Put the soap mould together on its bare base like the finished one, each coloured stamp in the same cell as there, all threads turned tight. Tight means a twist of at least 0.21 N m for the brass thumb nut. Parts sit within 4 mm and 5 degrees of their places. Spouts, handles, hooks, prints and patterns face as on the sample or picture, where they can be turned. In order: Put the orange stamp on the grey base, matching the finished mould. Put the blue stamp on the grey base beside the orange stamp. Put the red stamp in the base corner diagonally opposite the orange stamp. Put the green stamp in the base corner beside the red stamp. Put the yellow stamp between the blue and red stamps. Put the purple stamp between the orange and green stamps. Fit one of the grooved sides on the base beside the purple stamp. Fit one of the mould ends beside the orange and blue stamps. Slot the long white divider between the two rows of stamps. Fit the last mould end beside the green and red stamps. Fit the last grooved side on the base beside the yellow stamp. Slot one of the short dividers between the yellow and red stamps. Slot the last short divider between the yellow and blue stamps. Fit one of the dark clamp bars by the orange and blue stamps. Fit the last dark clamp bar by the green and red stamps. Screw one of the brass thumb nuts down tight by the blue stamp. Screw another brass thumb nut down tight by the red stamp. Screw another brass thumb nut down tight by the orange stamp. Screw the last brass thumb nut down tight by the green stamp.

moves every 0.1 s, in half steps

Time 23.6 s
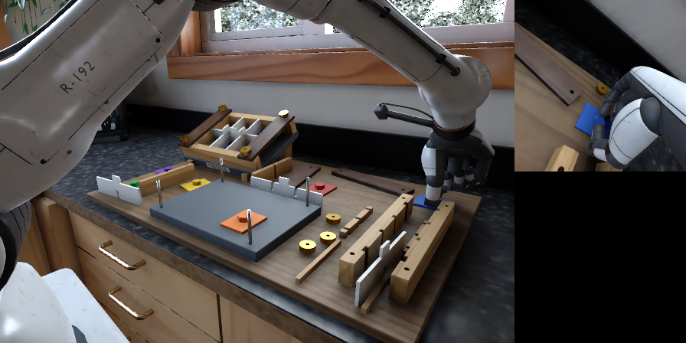C519 R592582418499600501564500577004t524548654i525585656m509562603r486557592l470556583e488478347

R499488498t501513495i502487494m500500495r500500496l501501496
R496474498t501514494m500500496r500500496l501501496
R489454497500504500500i502487494m500500496r500500496
R476444496500510500500t502514494m500500496r499501496l500501497
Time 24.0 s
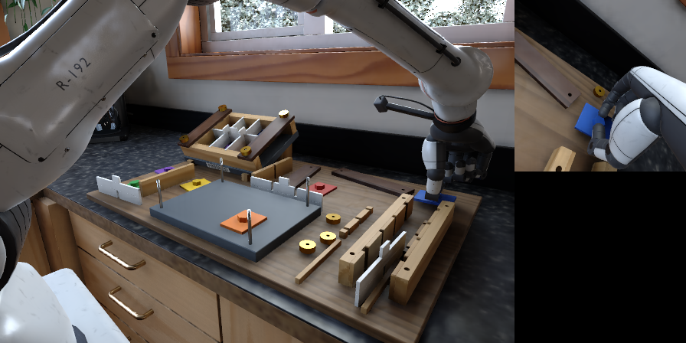C519 R591577418499600501565500576004t524548654i525584656m509562597r486557587l470557578e486476346

R452446495499522498500m500500496r499501496l500501497
R432456493499534498500m500500496r499501496l500501497
R426470494498536501500m500500496r500501496l500501497
R433482494498532501500
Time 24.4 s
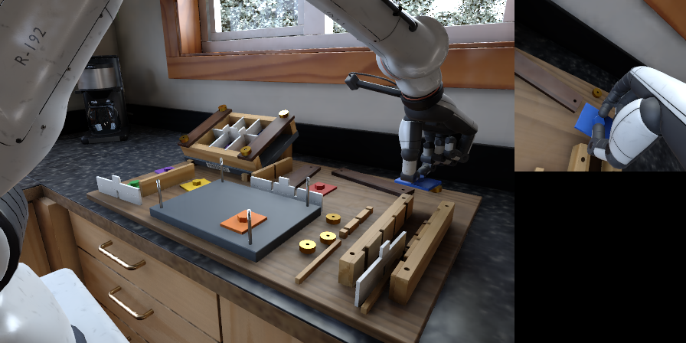C519 R579567416500600501580499561004t525548654i525584656m509562592r486558582l469558574e472465344

R435486493498532501500m500501497r500502498l500501498
R432486493498532501500
R432484493498532501500
R432484493497532502500m500501500r499502499
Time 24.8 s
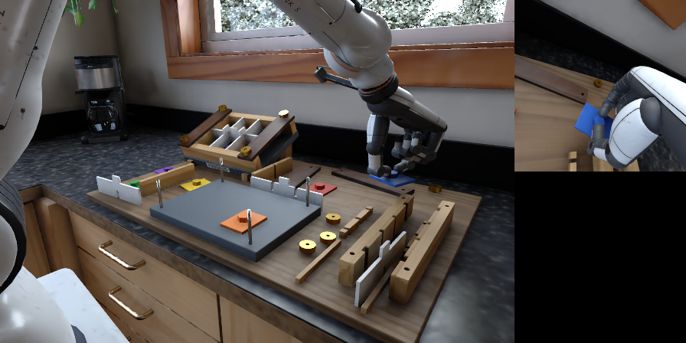C519 R565565415500600502592499539004t525548655i525584656m509563589r486560580l469559572e460458341

R428482493497536502500
R418482492498542501500
R409480490498544501500
R404478489497548502500
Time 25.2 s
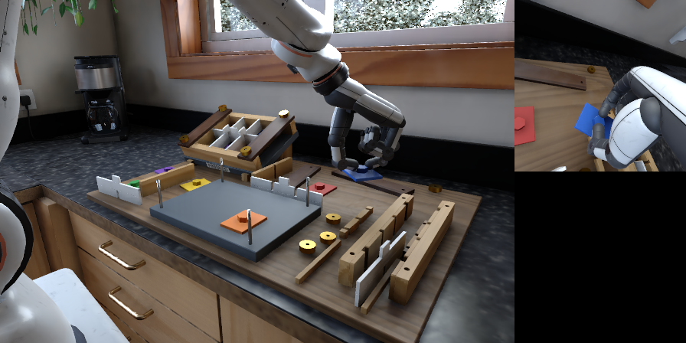C519 R548561414500600502599500510005t525548655i525584656m509564589r485561580l469559572e448453338

R404478489497548502500
R401478488497550502500
R401480488497550502500
R402480490498548504500
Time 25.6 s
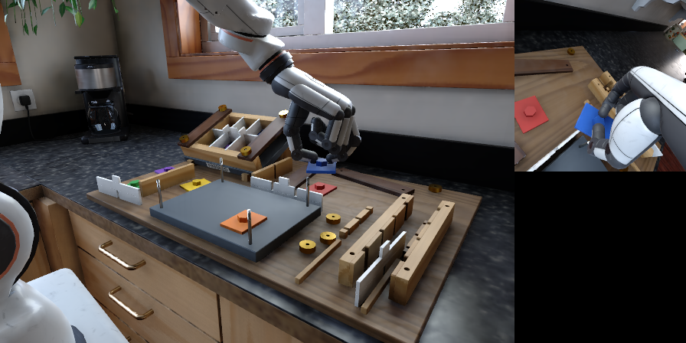C519 R527556412502600501596499473005t525548655i525584656m509564589r485561580l469559572e439451335

R405488491496546505500
R407502490497546507500
R424524491499538506500
R444546493498528504500
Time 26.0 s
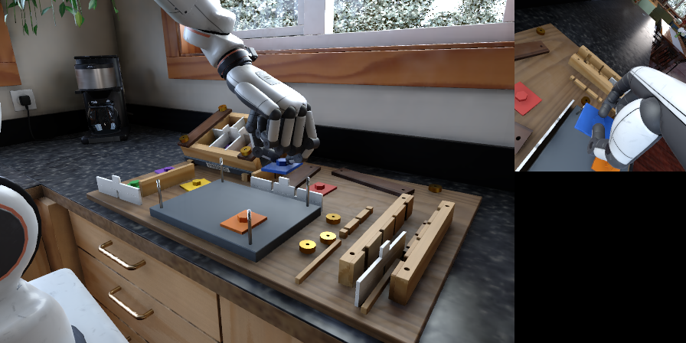C519 R508556410501600501583500444005t525548655i525584656m509564589r485561580l469559572e437451337

R466562495498518504500
R482570497
R493558497499502503500
R496540498499502503500
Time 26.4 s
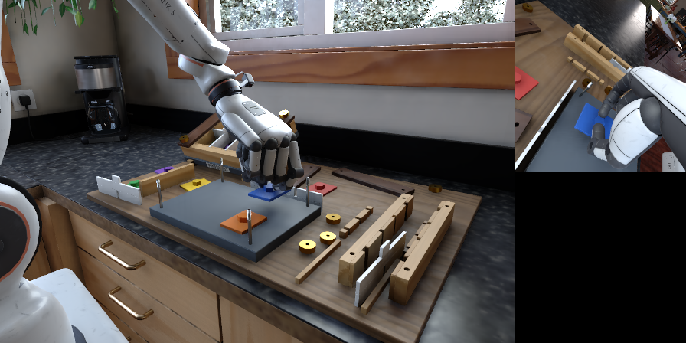C519 R503570409500600500578500437005t525548655i525584656m509564589r485561580l469559572e439453344

R499518498
hold
hold
hold
hold
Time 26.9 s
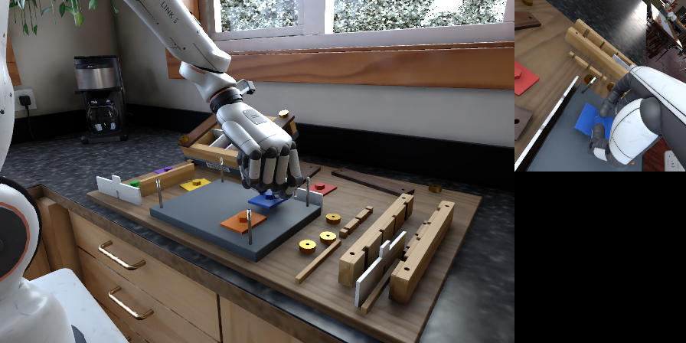C519 R503572409500600500577500437005t525548655i525584656m509564589r485561580l469559572e440454345

R501504497503498501500
R501510497504498500500
R500512496504500500500
R500514496
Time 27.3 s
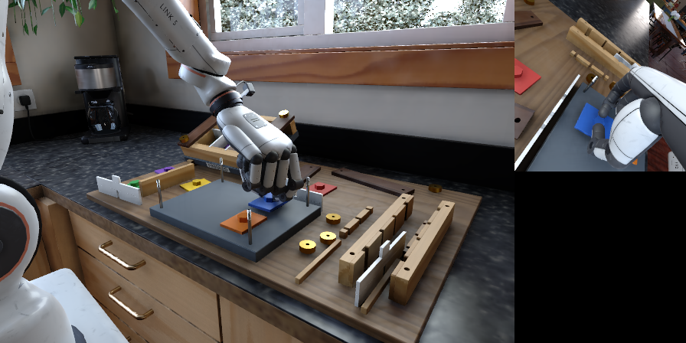C519 R503574409500600502578502437005t525548655i525584656m509564589r485561580l469559572e440454344

R501512497
R501510497
hold
hold
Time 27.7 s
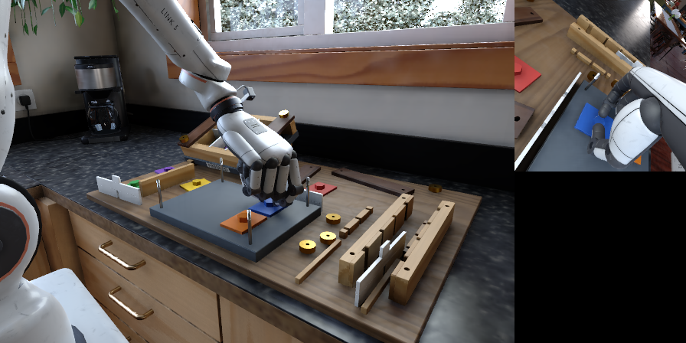C519 R503576409500600502578502437005t525547655i525585656m509564589r485561580l469559572e440454345

Rt501511495i502490495
Rt500504499i500496499
Rt500499500i500501500
Rt500498500
Rt500497500i500503500
Rt500497500i500503500
hold
Rt500499500m500499505r500499502l500499502
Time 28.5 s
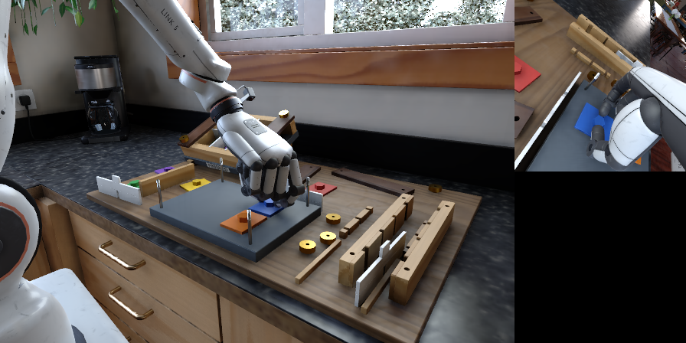C519 R503576409500600502578502437010t525545654i525588656m509564589r485561580l469559572e440454345

R500496500m500499508r500499505l501497508
R500488500m500499508r501495507l501498505
R502476499m500500509r500498509l502497505
R504456502m500500508r500500505l501498504
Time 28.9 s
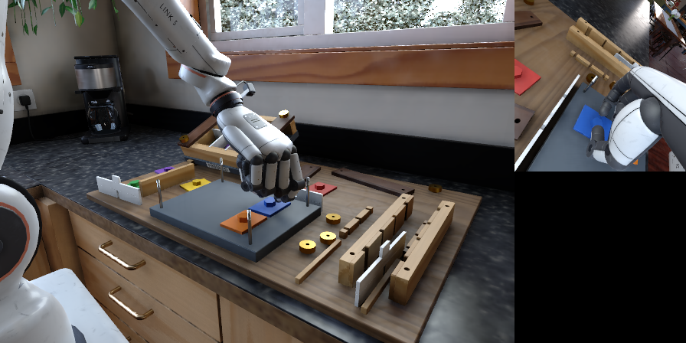C519 R503573409500600502578502437010t525544655i525588656m509562600r486557589l470556579e440454344

R510442508t500498500i499503500m500500503r500501505l501498504
R523438521500502500500m500500503r500500503
R537448536t500498500i499503500r500500503l501500502
R554470556498502501500r500499502l500501502
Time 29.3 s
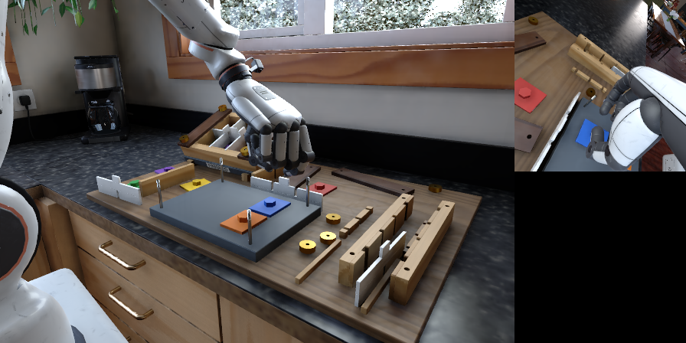C519 R509561416499600502577502436013t524542654i524591657m509562605r486558593l470554583e440454344

R567490574497504499500
R577508582497504499500l500501501
R577518582499504498500
R571526576499504498500
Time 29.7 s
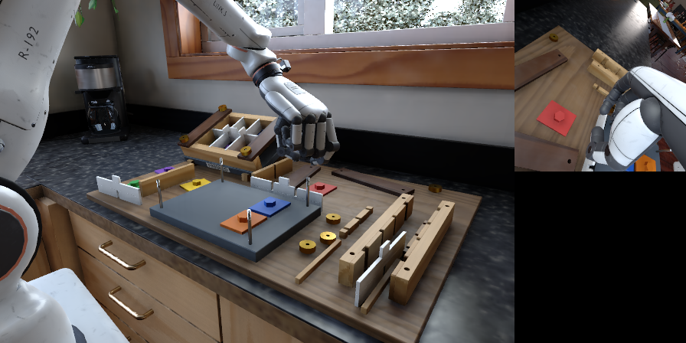C519 R525563433499600499575500434014t524542655i524592657m509562605r486557594l470555584e451463362

R562532565m500500501
R545546545502502499500
R527554528
R512548511
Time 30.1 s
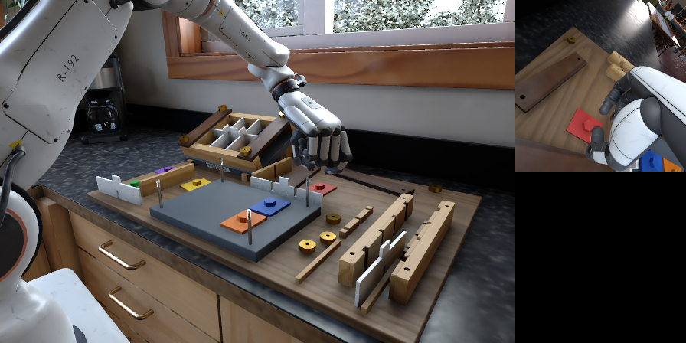C519 R534573442499600499574500433014t524542655i524592657m509562606r486557594l470556584e459475374

R504530502
R501514497
hold
hold
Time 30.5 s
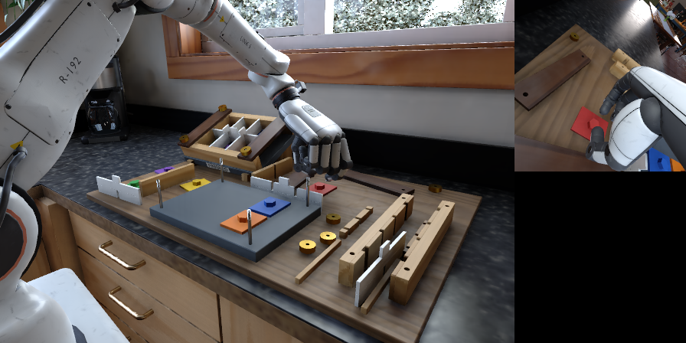C519 R534576442499600499574500433014t524542655i524592657m509562606r486557594l470556584e460476375

R499504498
R499512498
R501518497
R501518497
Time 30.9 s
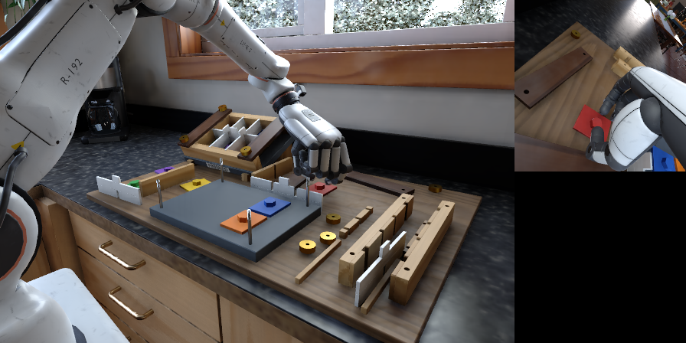C519 R534579442499600500574500433014t524542655i524592657m509562606r486557594l470556584e460477376

R500516496
R498512497
hold
R501500497
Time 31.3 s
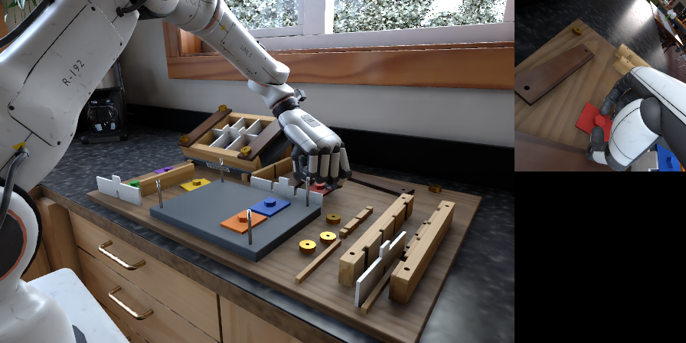C519 R534581442499600500574500433014t524542655i524592657m509562606r486557594l470556584e460478376

Rt500503500i500497500
Rt500505500i501495500
hold
Rt500503500i501495500
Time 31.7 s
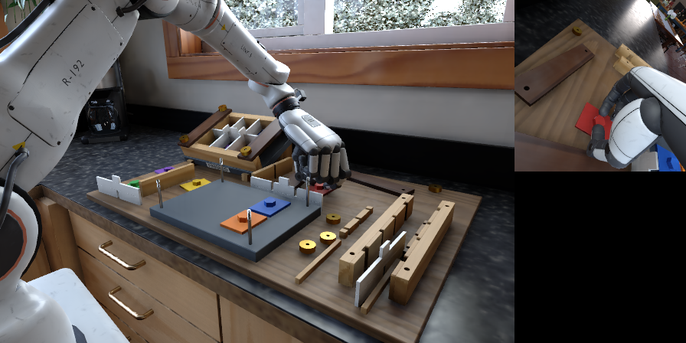C519 R534581442499600500574500433007t525546654i525587657m509562606r486557594l470556584e460478376

Rt500502500i500495500
Ri500495500
Rt500500499i500498499
Rt500505497i501493496m500500496r500501497l501500498
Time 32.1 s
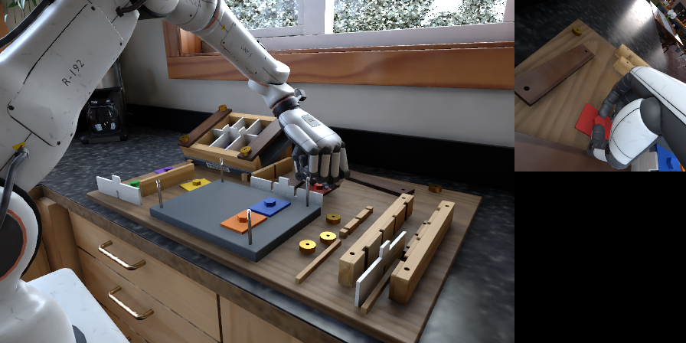C519 R534581442499600500574500433006t524546655i525584657m509562605r486557594l470556584e460478376

Rt501511494i502489493m500499495r500500496l501501496
Rt501513494i502488493r500500496
R499496498t502515494i503486493m500500495r500500496l501501496
R499488498m500500495r500500496l501501497
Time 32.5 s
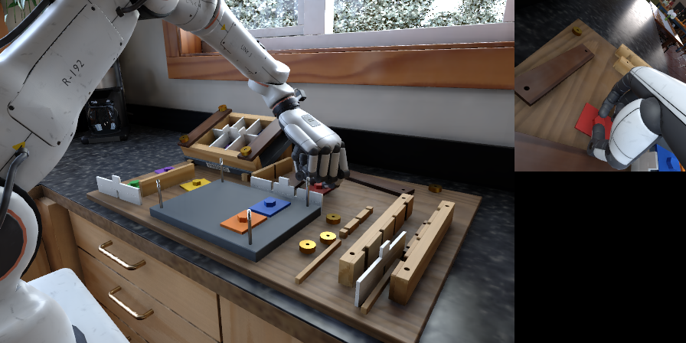C519 R534581442499600500574500433004t525547654i526584656m509562599r486557588l470557579e460478376

R499474498r500500496l500501497
R495454496m500500496r500501496l500501497
R490440495m500500496r499501496l500501497
R476434491
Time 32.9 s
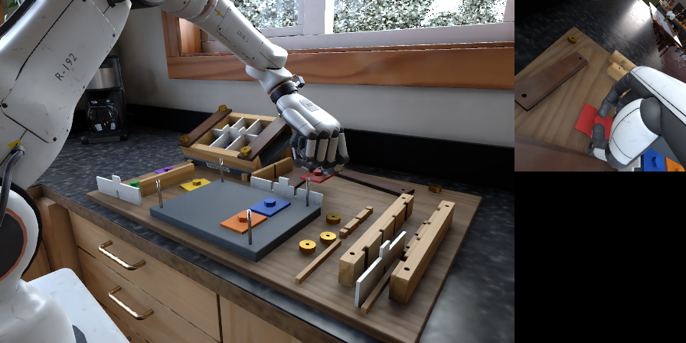C519 R532571442500600500574500433004t525548654i526584656m509562593r486558584l470558575e458475374

R459440488m500501496r499501496l500501497
R432454481500498500500
R410470476
R396488473500496500500m500502498r500502499l500501499
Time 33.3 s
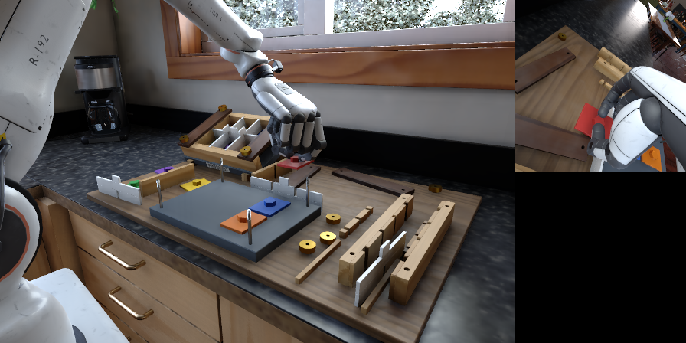C519 R517563438500600500575500434004t525548654i526584656m509563590r486558580l469559573e450466367

R392500470
R391506469498498501500
R389506470498496501500i502486493r500502499
R393506472
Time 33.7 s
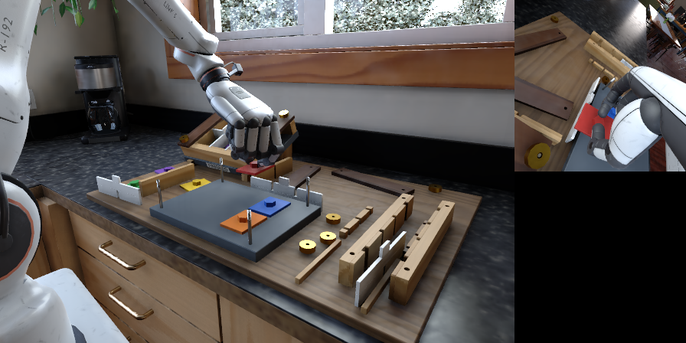C519 R493564433501600501577499436005t525548654i526584657m509564589r486561580l469560572e440459358

R402510474499498503500
R426522480
R451536486498498504500
R479534492
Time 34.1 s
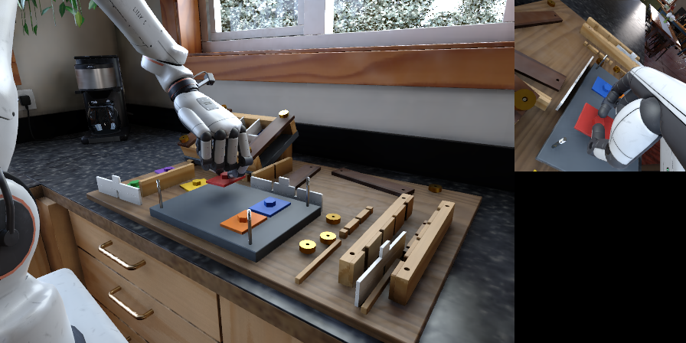C519 R479569429501600500578499437005t525548655i526584657m509564589r486561579l469560572e435457355

R492526495
R500514496
R501504497
hold
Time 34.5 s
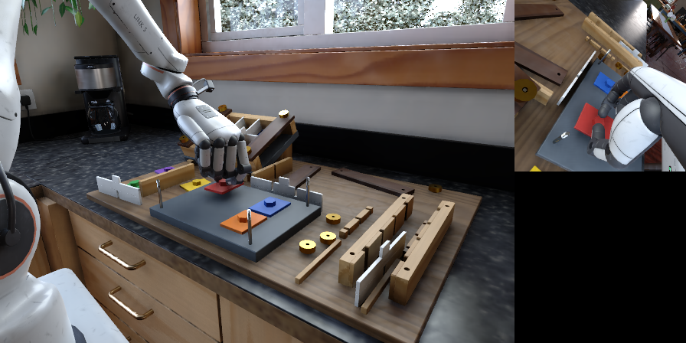C519 R478572429500600500578500437005t525548655i526584657m509564589r486561579l469560572e435458356

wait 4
R502500496
hold
hold
hold
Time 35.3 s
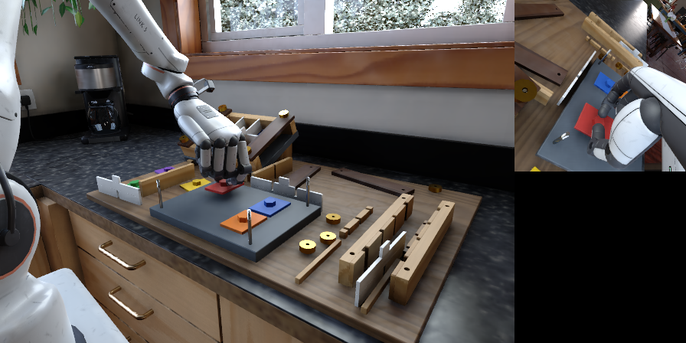C519 R479572429500600499578500437005t525548655i526584657m509564589r486561579l469560572e435458357

R501502497503502501500
R502508496
R502512496501502502500
R501514497501502502500
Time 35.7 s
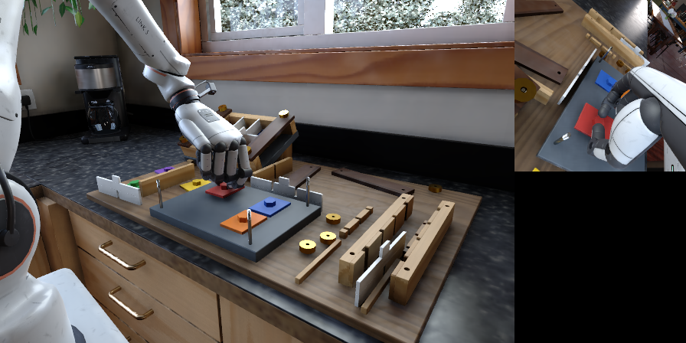C519 R479575429499600501577501436005t525548655i526584657m509564589r486561579l469560572e435458357

R501512497503502501500
R500508496
R500504496
R501500497
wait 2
Rt501507497i501493497
Rt501500500i500499500
Rt500499500i500501500
Rt500498500i500502500
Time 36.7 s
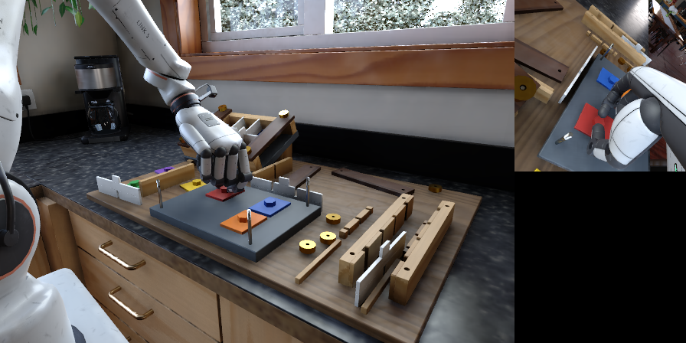C519 R479576429499600502576502435007t525547654i526584657m509564589r486561579l469560572e436458357

Rt500497500i500503500
Rt500497500i500503500
hold
Rt499500500i499502500m500498506r500497504l501497503
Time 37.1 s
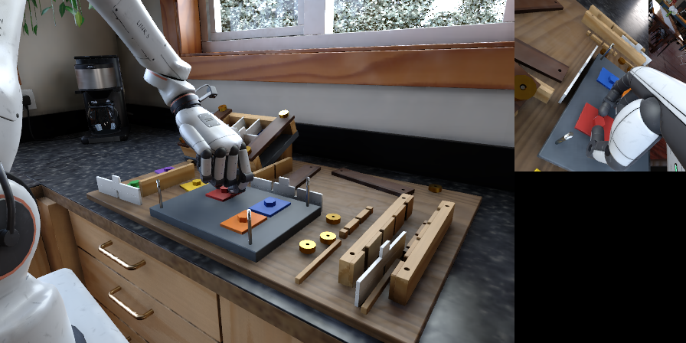C519 R479576429499600501576502435011t525544654i526588657m509564589r486561579l469560572e436458358

R501492497t500501500m500497510r500496505l500498504
R499482498m500497510r500497509l501497508
R491470501498504501500t500498500i499503500m499500509r500499505l501499504
R478464506498508501500t500497500m499500507l501500502
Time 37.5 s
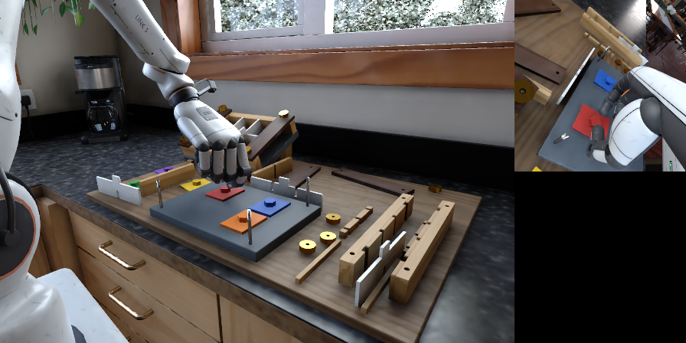C519 R477572429499600501575502434011t525544654i525590657m509561601r486557588l469557579e435458357

R458468519498516504500m500500503r500500503l500500502
R435484528494524506500m500500503
R416496536493532507500r500500503
R403500541493536507500r500500503l501500502
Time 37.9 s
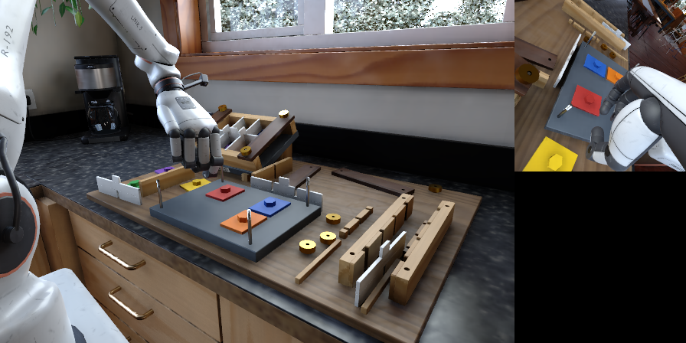C519 R462569436496600498561501420014t524542654i524592657m509561605r486557591l469556581e433462364

R398498544494538509500r500500503l501500502
R394498545495540510500
R395498544496540512500l500499502
R395500544497540514500
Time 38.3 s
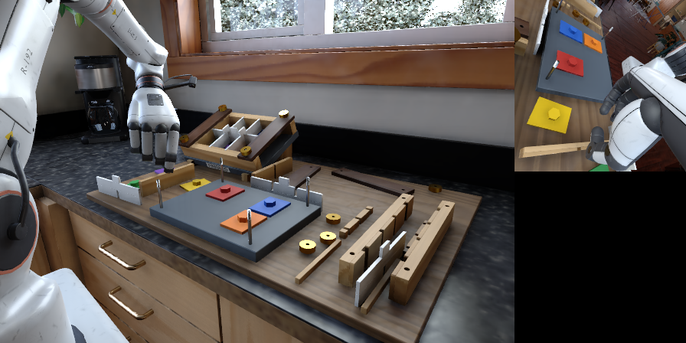C519 R440568447489599495535500406014t524542654i524592657m509561605r486557593l470556584e430472378

R399500542497538514500
R404500538497536514500
R421508532500530512500
R444524523501522509500
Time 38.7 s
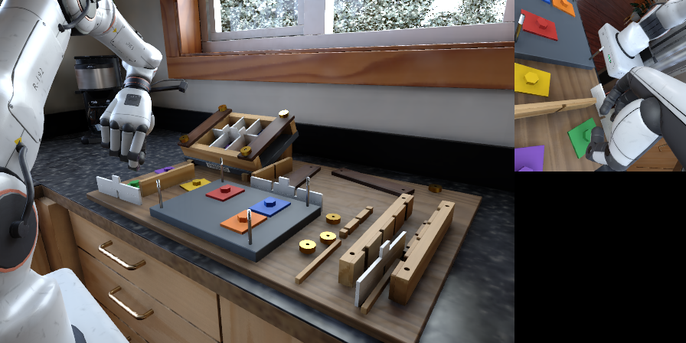C519 R421570455482598497511499401014t524542654i524592657m509561605r486557593l469555584e427481388

R468532513501512506500
R486532504
R497520499502502503500
hold
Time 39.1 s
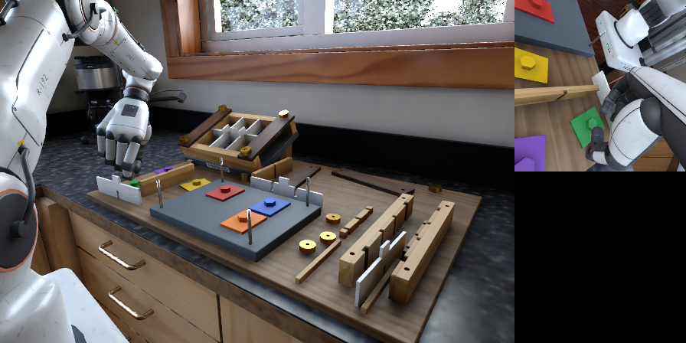C519 R418576456480598497507499400014t524542654i524592657m509561605r486557593l469555584e426485390

hold
hold
R501506497
R501512497
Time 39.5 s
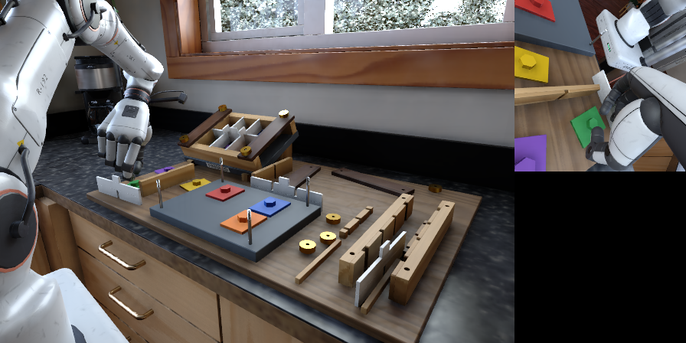C519 R418576456479598498507499400014t524542654i524592657m509561605r486557593l469555584e427485390

R501518497
R498518497
R499516498
R501510497
